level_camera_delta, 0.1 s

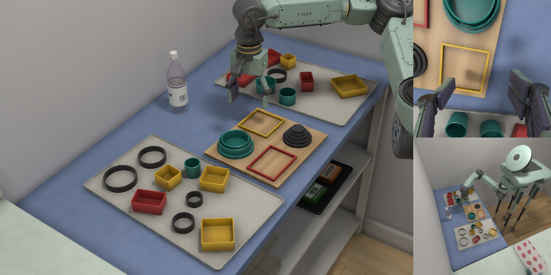R 68 801 1161, -1 100 -1, -88 0 48, 80. Base. Camera 883, -4 62 78, 100 6 0

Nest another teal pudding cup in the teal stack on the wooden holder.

R519501551501506499499 B500500500
